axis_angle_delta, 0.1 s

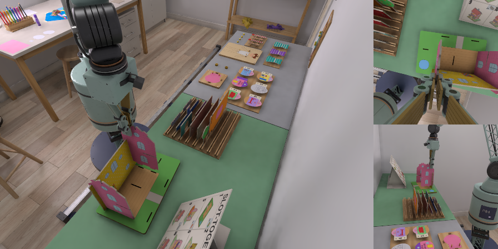R -43 -571 248, 0 0 -100, -80 -60 0, 3. Base. Camera -133 -1080 790, 37 57 -73, 85 -52 2

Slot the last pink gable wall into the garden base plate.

position: 0.1 -0.2 -1.7; rotation: 0.37 0.30 -0.88 0.7; gripper: 0.0
base: 0.0 0.0 0.0
